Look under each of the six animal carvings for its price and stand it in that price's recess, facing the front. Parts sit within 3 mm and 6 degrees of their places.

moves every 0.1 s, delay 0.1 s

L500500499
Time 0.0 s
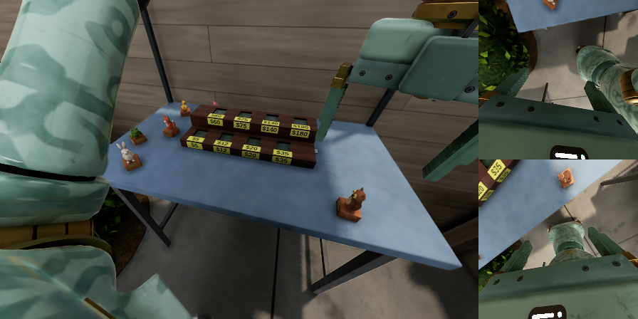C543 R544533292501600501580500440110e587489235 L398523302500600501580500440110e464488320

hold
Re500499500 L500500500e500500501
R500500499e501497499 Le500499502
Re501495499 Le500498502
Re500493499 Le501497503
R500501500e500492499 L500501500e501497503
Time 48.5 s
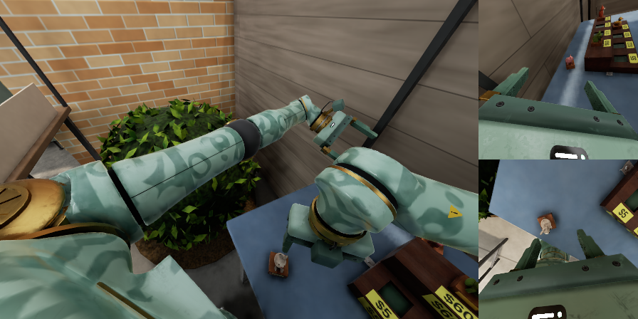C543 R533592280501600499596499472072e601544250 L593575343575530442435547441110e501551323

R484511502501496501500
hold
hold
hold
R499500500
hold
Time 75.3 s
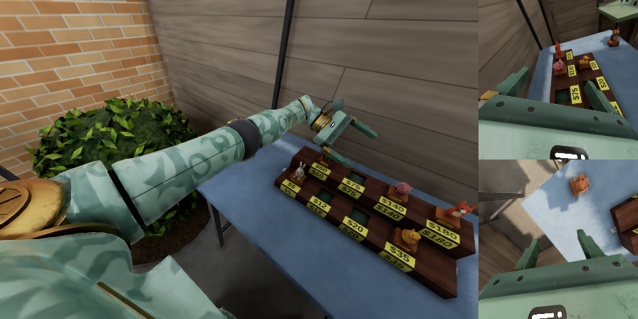C543 R640573217500600500456500590072e615537151 L593575343575531442435547441110e501551324

hold
R498499500500497500500
R496499501500493500500
R490500504500483500500
R485500506500473500500
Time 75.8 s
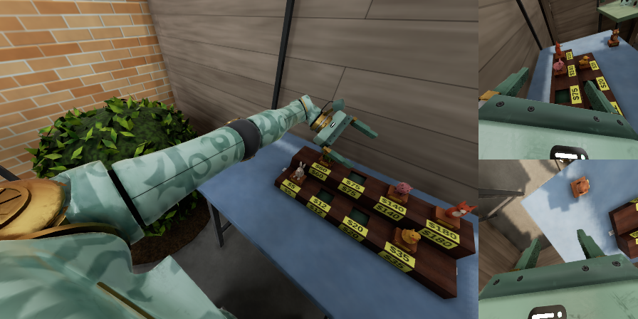C543 R639573217500600500449500586072e615537151 L593575343575530442435547441110e501551324

R481500507500466500500
R478501508501461500500
R478507509501459500500
R478514509500459500500
R478521509500460500500
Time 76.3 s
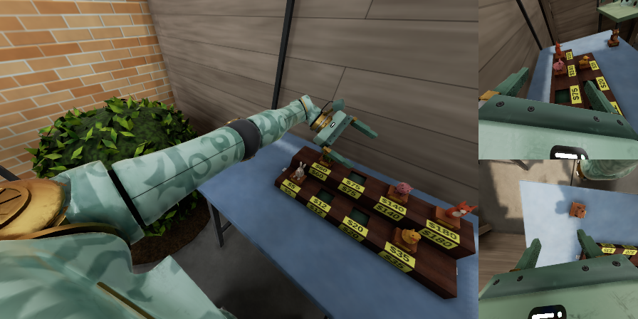C543 R628576221500600500406500535072e615537152 L593575343575530442435547441110e501551324

R477527509500459501500
R477530508500459501500
R478530508501460500500
R480527508501463500500
R482523507501469501500
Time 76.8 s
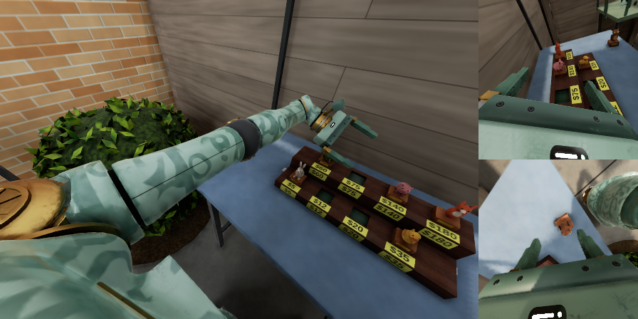C543 R617591226501600500408500460072e616539154 L593575343575531442435547441110e501551323

R488515504500479501500
R494507502500489500500
hold
R499501500
hold
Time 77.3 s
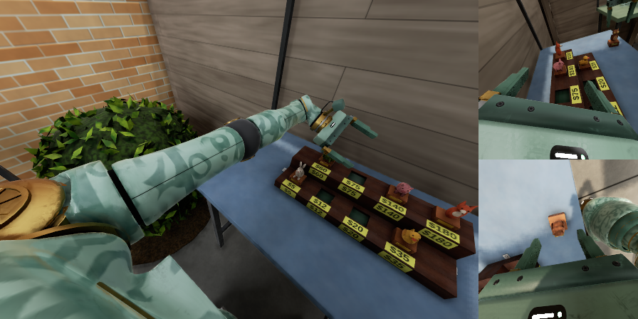C543 R612597228500600500422500437072e618542156 L593575343575530442435547441110e501551323

hold
hold
R500501499
R500505499
R500515499
R500525500
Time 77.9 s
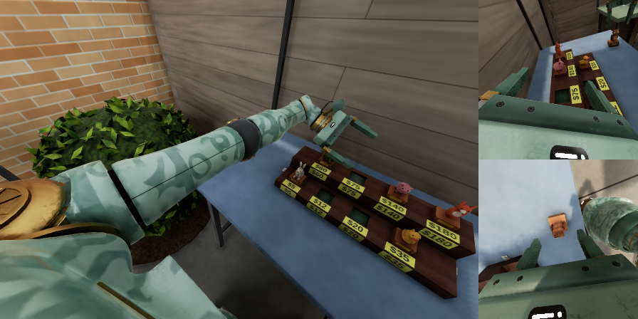C543 R612599228500600500422500437072e618542156 L593575343575530442435547441110e501551323

R500533499
R500536499
R500534499
R500529500501500500500
R500519500
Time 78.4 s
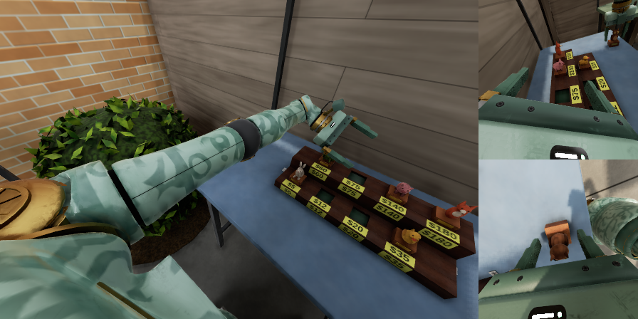C543 R613617228500600499422499437072e618546157 L593575343575531442435547441110e501551323

R499509500501500500486
hold
hold
R500499499
R500499499500500500478
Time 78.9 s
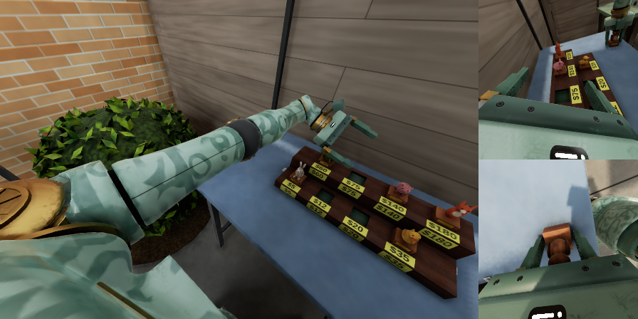C543 R613621228500600500422500437058e618547158 L593575343575530442435547441110e501551323

hold
hold
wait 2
R500497500
R500493500
R499483500
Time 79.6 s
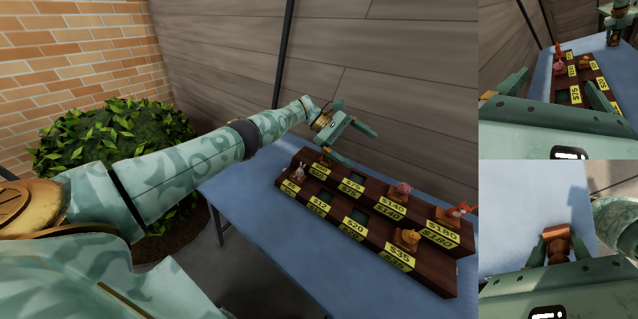C543 R613619228500600500422500437046e618547157 L593575343575530442435547441110e501551323

R499472502
R499464509502496501500
R499459519504492502500
R498456534508486504500e509498518
R497456548511480505500
